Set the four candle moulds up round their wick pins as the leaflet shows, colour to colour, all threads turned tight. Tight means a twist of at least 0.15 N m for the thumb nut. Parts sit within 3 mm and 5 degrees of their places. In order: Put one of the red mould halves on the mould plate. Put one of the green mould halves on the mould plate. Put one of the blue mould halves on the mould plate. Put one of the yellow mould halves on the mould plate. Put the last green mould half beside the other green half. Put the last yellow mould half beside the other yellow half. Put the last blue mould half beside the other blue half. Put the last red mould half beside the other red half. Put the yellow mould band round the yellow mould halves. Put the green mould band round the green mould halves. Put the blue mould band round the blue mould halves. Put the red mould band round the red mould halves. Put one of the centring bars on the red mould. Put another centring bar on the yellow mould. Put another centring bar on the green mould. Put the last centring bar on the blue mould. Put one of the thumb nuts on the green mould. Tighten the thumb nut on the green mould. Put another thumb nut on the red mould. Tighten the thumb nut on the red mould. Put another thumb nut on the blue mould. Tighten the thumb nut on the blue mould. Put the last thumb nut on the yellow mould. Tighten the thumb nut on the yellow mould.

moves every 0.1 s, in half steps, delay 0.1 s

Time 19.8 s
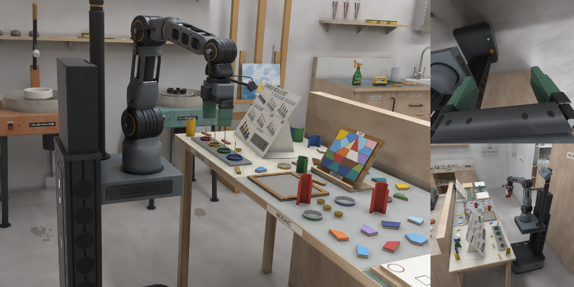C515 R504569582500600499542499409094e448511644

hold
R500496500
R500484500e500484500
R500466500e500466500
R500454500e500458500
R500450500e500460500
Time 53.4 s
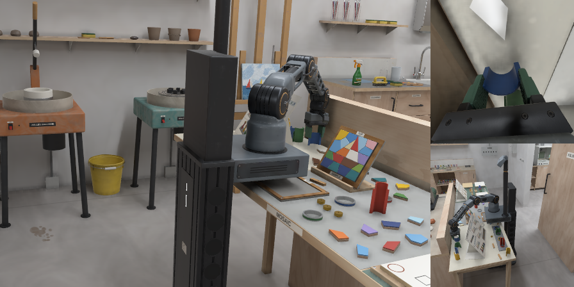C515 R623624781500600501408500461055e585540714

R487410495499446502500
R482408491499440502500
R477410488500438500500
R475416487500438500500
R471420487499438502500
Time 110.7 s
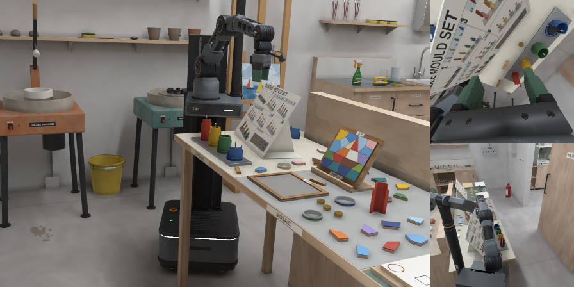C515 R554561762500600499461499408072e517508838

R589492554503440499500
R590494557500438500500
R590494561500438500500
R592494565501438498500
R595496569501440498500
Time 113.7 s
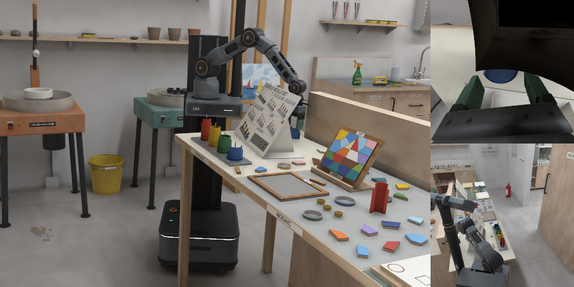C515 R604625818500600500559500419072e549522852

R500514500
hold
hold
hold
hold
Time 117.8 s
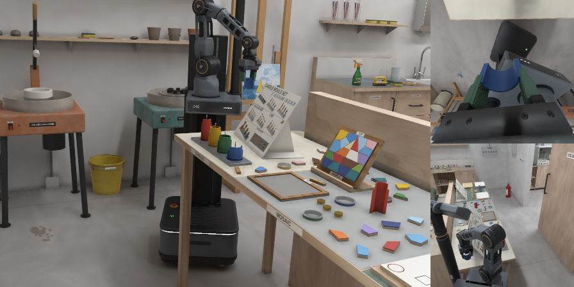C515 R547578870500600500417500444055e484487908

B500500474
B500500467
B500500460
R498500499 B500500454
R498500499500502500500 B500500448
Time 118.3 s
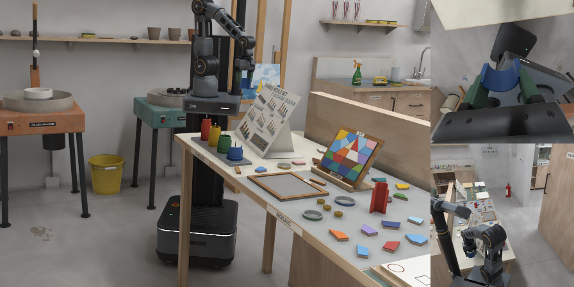C515 R541578864500600500411500454055e483487909

B500500442
B500500437
B500500431
B500500428
B500500425
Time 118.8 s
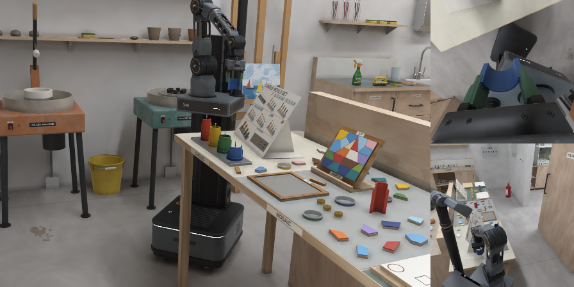C515 R527578854500600500403500477055e481487912

B500500421
B500500420
B500500418
B500500417
B500500417
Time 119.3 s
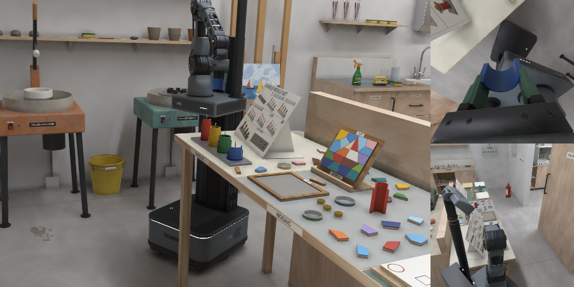C515 R508578848500600500400500504055e480487915

B500500419
B500500421
B500500422
B500500424
B500500429
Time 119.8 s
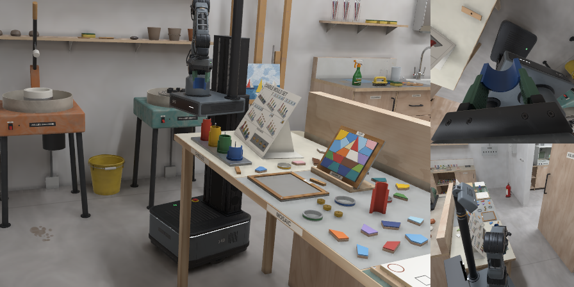C515 R484578846500600500407500537055e480487919

B500500434
B500500440
B500500445
B500500451
B500500458
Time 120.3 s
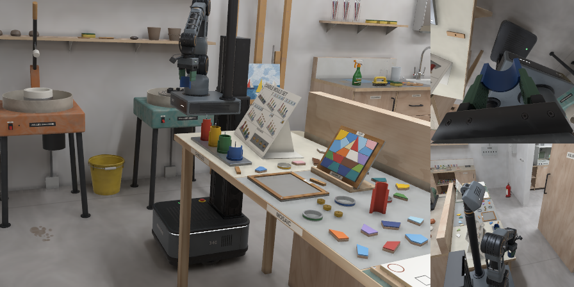C515 R467578851500600500419500558055e481487922

B500500464
B500500471
B500500479
B500500487
R501500498
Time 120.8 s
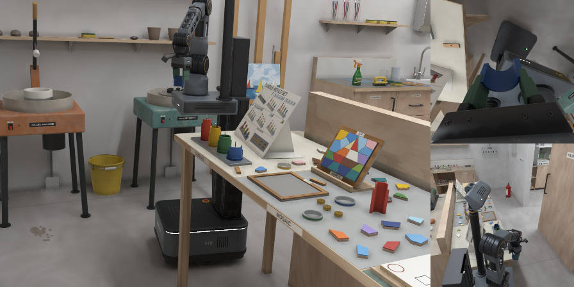C515 R460578854500600500426500567055e481487924

B502500501
B505500505
B509500509
B513501512
B517501515
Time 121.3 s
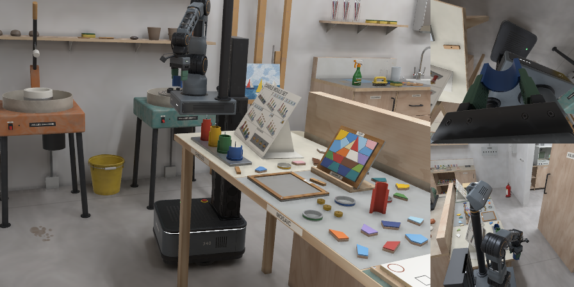C515 R458578853500600500425500566055e479487923

B521501517
B525501519
B528501522
R500500500500498500500 B531501525
B536501528
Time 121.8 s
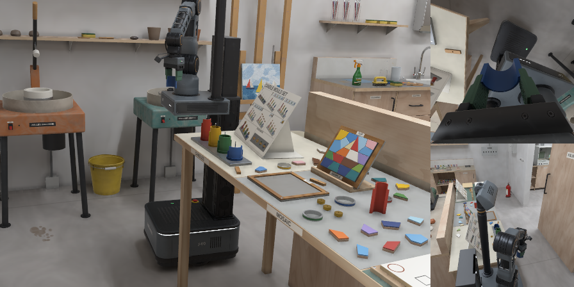C515 R451578846500600500420500560055e467487919

B539501531
B542502534
B545502538
B549502539
B551502540
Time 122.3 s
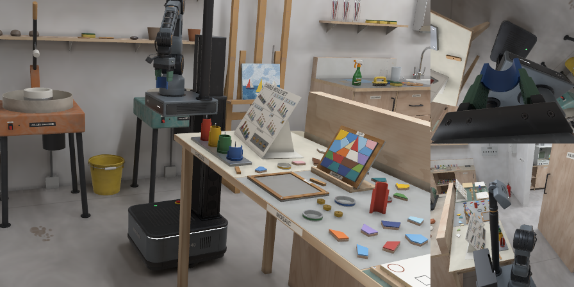C515 R439578834500600500412500548055e446487909

B554502543
B557503546
B559503548
B562503550
B563503551
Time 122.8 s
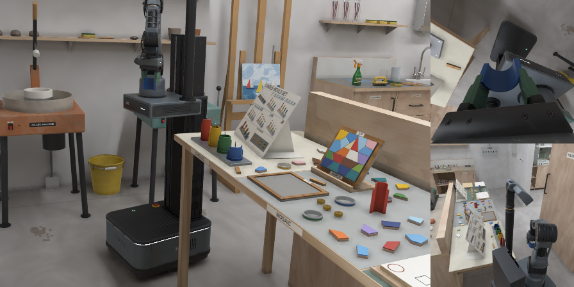C515 R425578815500600500405500532055e420487890

B566504554
B567504555
B568504555
B569504555
B571504557
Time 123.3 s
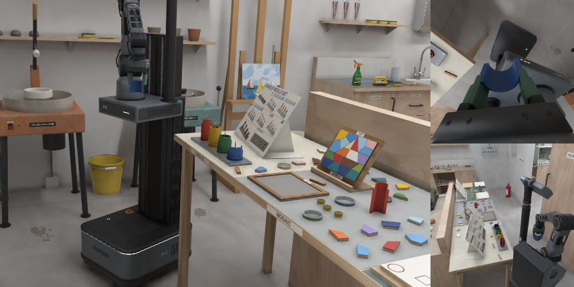C515 R413578790500600500401500511055e393487863

B573504559
B573505560
B574505560
B575505560
R499500497 B574504558
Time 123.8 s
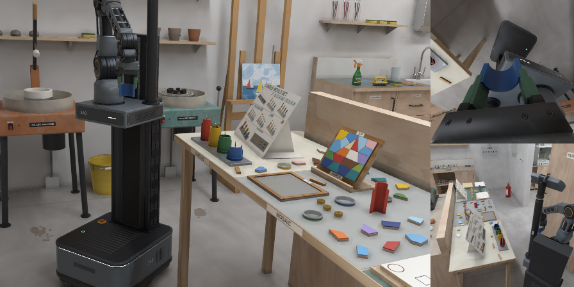C515 R407578761500600500401500487055e370487827

B575504559
B575505560
B573505560
B573504558
B572504556
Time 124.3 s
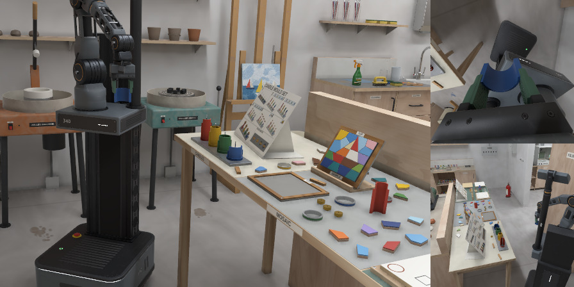C515 R409578730500600500407500464055e357487785

B572504557
B571504556
B568504554
B566504553
B565503550
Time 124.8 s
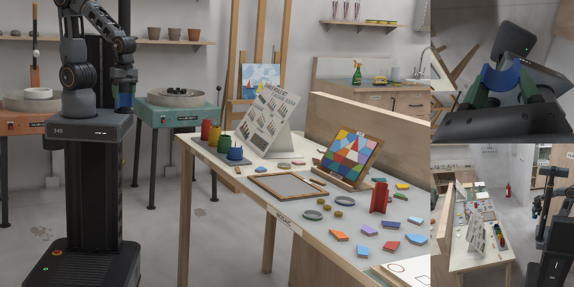C515 R416578702500600500417500444055e353487744

B563503547
B562503548
B559503547
B555502543
B553502540
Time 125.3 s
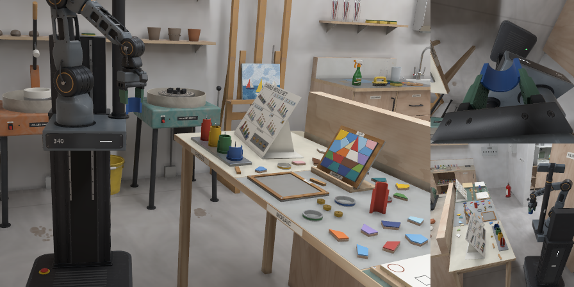C515 R427578681500600500429500430055e358487707

B550502539
B548502538
B545501535
B542501531
B538501530
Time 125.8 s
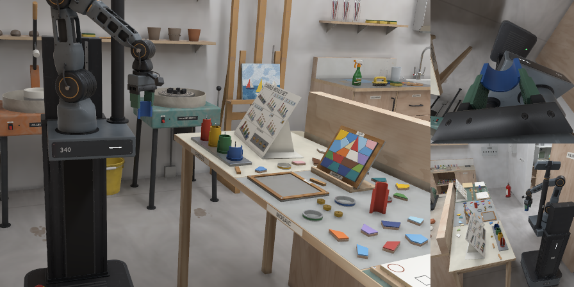C515 R440578663500600500441500419055e367487680

B535501528
B532501524
B528501521
B524500518
B520500514
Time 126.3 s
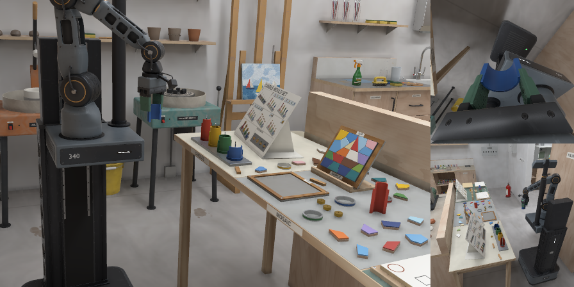C515 R450578654500600500450500413055e376487662

B516500513
B513500512
B509500509
B505500505
B502500504
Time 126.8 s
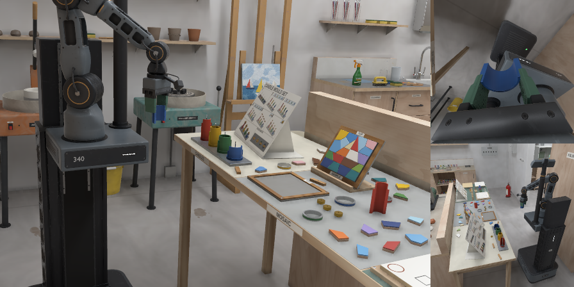C515 R454578650500600500453500412055e380487654

B502500507
B506500514
R501500498 B510500522
B513500528
B517501533
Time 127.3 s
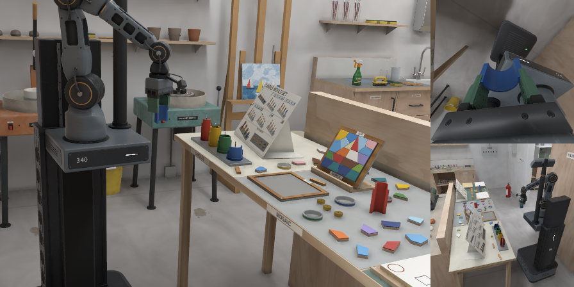C515 R456578650500600500457500410055e382487651

B521501540
B524501544
R500500500 B526501550
B529501557
B531502562
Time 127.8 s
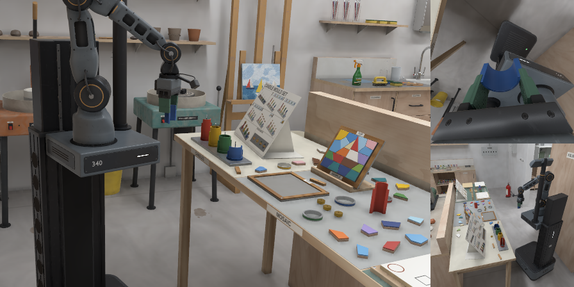C515 R465578653500600500474500403055e391487642

B534502567
B536502571
B538503574
B539503577
B540503579
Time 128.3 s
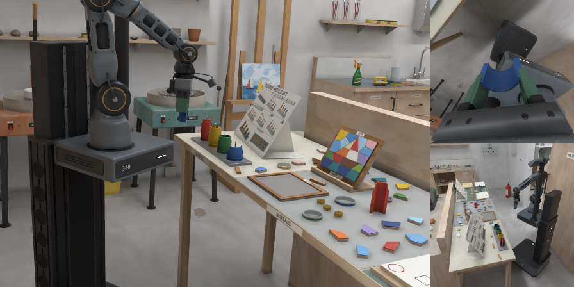C515 R477578659500600500501500400055e409487629

B541503581
B541503582
R499500502 B541504582
B541504582
B540503578
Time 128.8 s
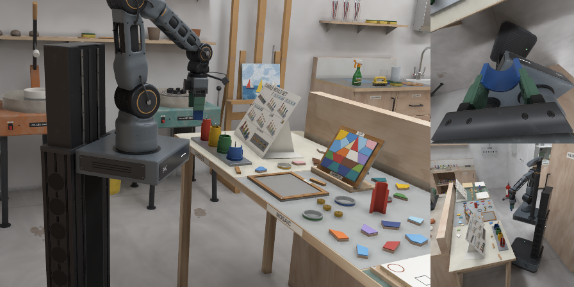C515 R488578671500600500533500406055e433487620

B540503577
B539503577
B537503574
B535503569
B533503565
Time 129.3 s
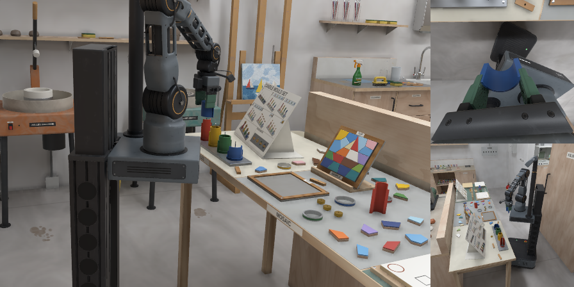C515 R496578684500600500559500419055e458487620

B531503560
B529502555
B525502547
B522502543
B519502537
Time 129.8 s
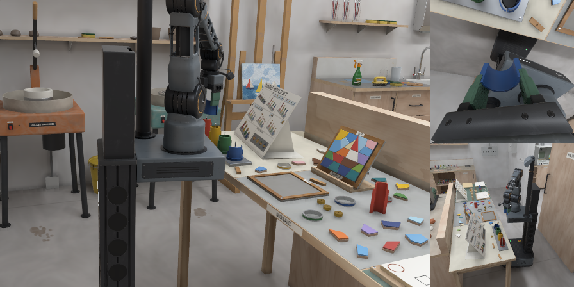C515 R498578695500600500575500434055e476487625

B516501529
B512501522
R501498498 B509501518
B506501512
hold
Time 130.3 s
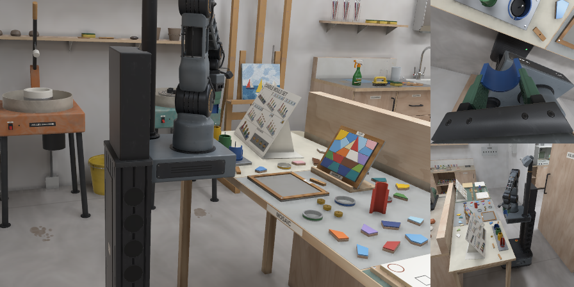C515 R499578700500600500581500441055e485487628

hold
hold
hold
R499500502500502500500 B500500500
R492494514500510500500
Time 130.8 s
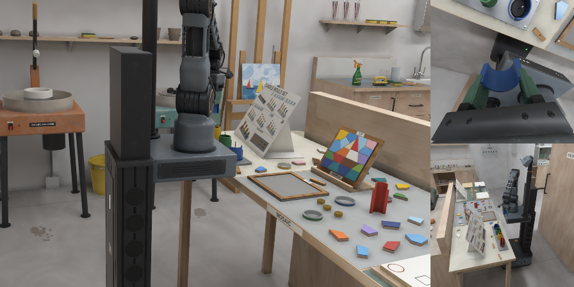C515 R499578700500600500581500442055e485487628

R488490530500520500500
R485490549500532500500
R486490565500544500500
R494496576500554500500
R504506577500558500500
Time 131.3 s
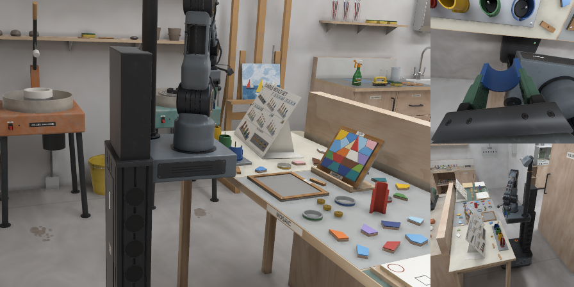C515 R496575713500600499560500420055e487486637

R518516573500562500500
R528526567503562499500
R538536556503562499500
R545542540501562498500
R549548519501562498500
